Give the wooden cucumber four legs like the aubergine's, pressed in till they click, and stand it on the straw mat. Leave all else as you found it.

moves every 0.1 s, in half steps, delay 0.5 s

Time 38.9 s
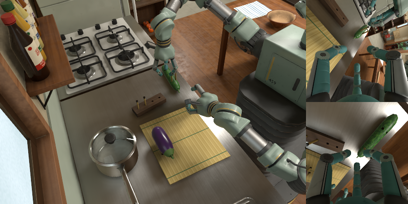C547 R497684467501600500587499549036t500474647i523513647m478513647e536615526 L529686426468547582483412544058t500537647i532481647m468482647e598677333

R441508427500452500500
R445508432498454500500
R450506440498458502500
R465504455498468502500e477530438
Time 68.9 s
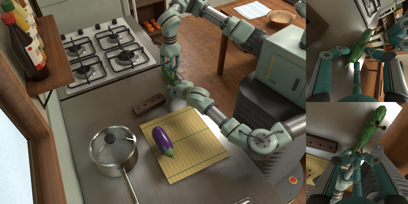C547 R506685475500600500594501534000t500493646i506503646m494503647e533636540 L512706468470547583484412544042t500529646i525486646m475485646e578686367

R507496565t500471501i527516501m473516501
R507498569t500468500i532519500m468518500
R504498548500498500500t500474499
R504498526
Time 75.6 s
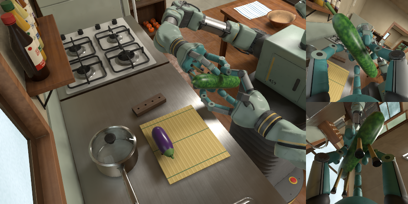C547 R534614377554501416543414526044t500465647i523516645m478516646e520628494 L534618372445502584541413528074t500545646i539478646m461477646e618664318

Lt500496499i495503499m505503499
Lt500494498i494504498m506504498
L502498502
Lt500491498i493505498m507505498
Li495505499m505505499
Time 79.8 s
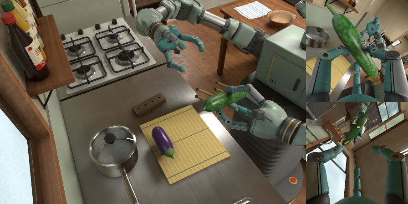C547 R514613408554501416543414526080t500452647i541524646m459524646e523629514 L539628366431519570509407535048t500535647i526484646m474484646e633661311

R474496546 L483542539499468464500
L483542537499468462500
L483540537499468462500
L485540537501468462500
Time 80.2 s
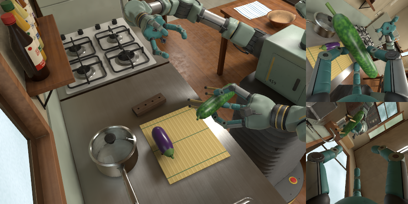C547 R503613426553501416543414526080t500452647i541524646m459524646e524632520 L536635371425535556483408535048t500535647i526484646m474484646e634652312

L483540537499468464500
L483542537499468464500
L483542537499468462500
L483542537499468462500
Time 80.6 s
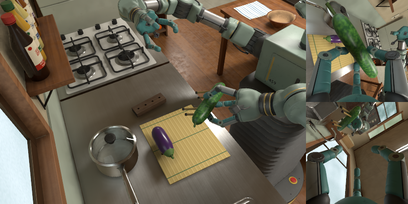C547 R500613432554501416543414526080t500452647i541524646m459524646e524632521 L532643377425551542458414530048t500535647i526484646m474484646e629643316

L483540537499468462500
L481542537499468464500
L481542537499468464500
L481542535499468464500
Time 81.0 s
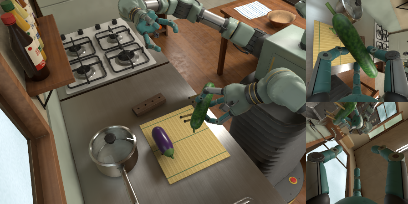C547 R500613432554501416543414526080t500452647i541524646m459524646e524632521 L529651383432567529436426521048t500535647i526484646m474484646e621634322

L481542535499470462500
L481542537499470462500
L481542537499470462500
L481542537499468464500
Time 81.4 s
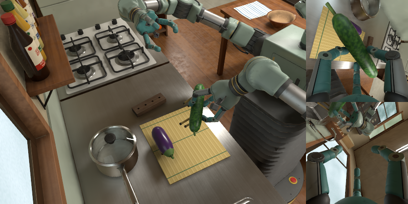C547 R500613432554501416543414526080t500452647i541524646m459524646e524632521 L526659388443580517419441508048t500536647i526484646m474484646e611628332

L481544535499468464500
L481544535499468464500
L479546535499468464500
L479548535499470464500
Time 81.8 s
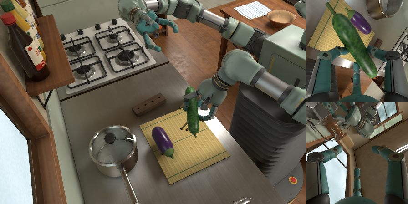C547 R500613432554501416543414526080t500452647i541524646m459524646e524632521 L523667394460591508408460493048t500536647i526484646m474484646e600624344

L481556533499472466500
L486562529500476472500
L493570519499484482500
L499570510501490490500
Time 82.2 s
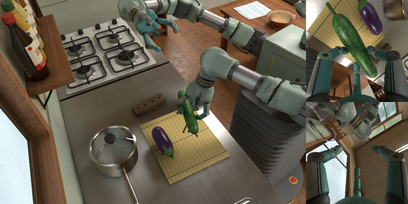C547 R500613432554501416543414526080t500452647i541524646m459524646e524632521 L520674399479598502405480476048t500536647i526484646m474484646e590624358

L502556502
L504540498
L504524498
L504516500
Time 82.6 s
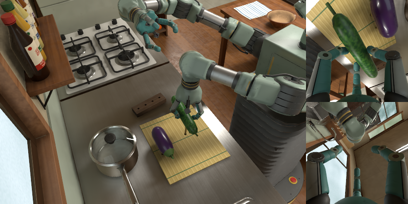C547 R499613432554501416543414526080t500452647i541524646m459524646e524632521 L517685404496600500407497463048t500536647i526484646m474484646e582630371

hold
hold
hold
hold
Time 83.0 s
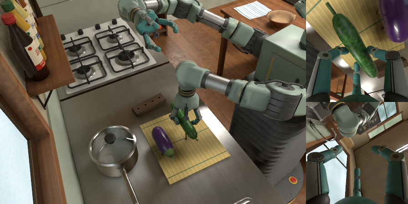C547 R500613432554502416543414526080t500452647i541524646m459524646e524632521 L517693405498600500408498461048t500536647i526484646m474484646e580635370

hold
hold
R504498498
hold
hold
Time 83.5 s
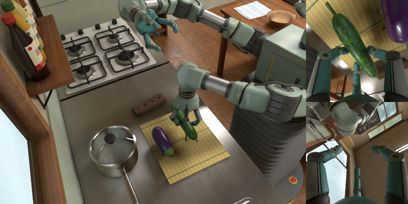C547 R500613432554501416543414526080t500452647i541524646m459524646e524632521 L517694405498600500408498461048t500536647i526484645m474484646e580635370

Lt500495499i500503500m500503500
Lt500501500i499500500m500500501
Lt500502500i501499500m499499500
Lt500503500i503499500m497499500
Lt500503500i505498500m496498500
Lt500507500i510495500m491496500
Lt500510500i513493501m488494501
Lt500508500m489495501
Lt500504500i507497501
hold
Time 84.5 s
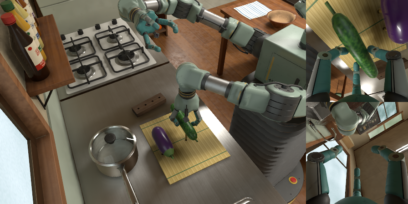C547 R499613432554501416543414526080t500452647i541524646m459524646e524632521 L517694405498600500408498461053t500538647i527483646m472483646e580636370

hold
hold
L504486498
L504468498
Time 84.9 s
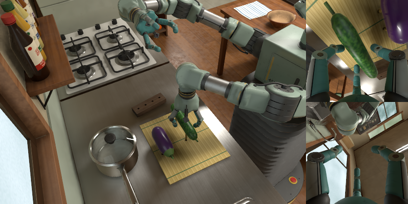C547 R500613432554501416543414526080t500452647i541524646m459524646e524632521 L517694405498600500408498461076t500548647i539477647m461477647e580636370

L504438498
L504410500
L504392500
L506382500
L506388500
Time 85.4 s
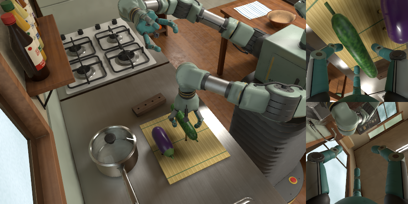C547 R499613432554501416543414526080t500452647i541524646m459524646e524632521 L517693405498600500408498461079t500548647i541476647m459476647e580635370

L506404500
L506432500
L504462498
hold
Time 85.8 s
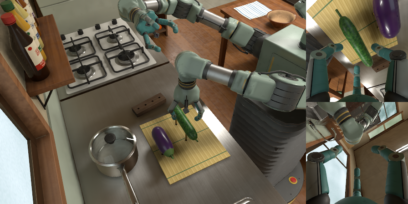C547 R500613432554501416543414526080t500452647i541524646m459524646e524632521 L517678405498600500408498461079t500548647i541476647m459476647e582626375

L504496498
hold
hold
hold
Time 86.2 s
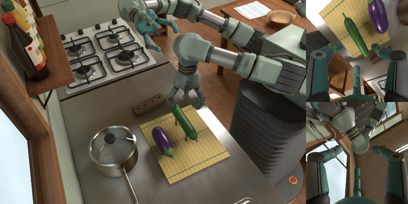C547 R500613432554501416543414526080t500452647i541524646m459524646e524632521 L517665405498600500408498461079t500548647i541476647m459476647e584620382

hold
L506498498
L508500497
hold
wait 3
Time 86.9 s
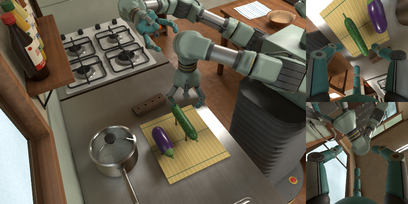C547 R500613432554501416543414526080t500452647i541524646m459524646e524632521 L517664405498600500408498461079t500548647i541476647m459476647e584620382

hold
hold
hold
hold
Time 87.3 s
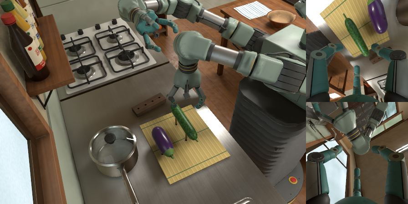C547 R500613432554501416543414526080t500452647i541524646m459524646e524632521 L517664404498600500408498461079t500548647i541476647m459476647e584620381

hold
hold
hold
hold
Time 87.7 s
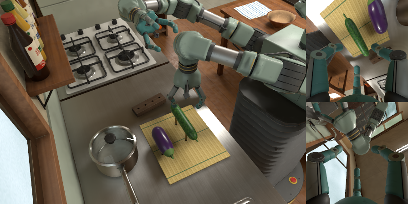C547 R500613432554501416543414526080t500452647i541524646m459524646e524632521 L517664404498600500408498461079t500548647i541476647m459476647e584620381

hold
hold
hold
hold
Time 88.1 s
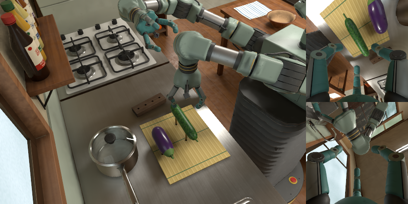C547 R500613432554501416543414526080t500452647i541524646m459524646e524632521 L517664404498600500408498461079t500548647i541476647m459476647e584620381

done
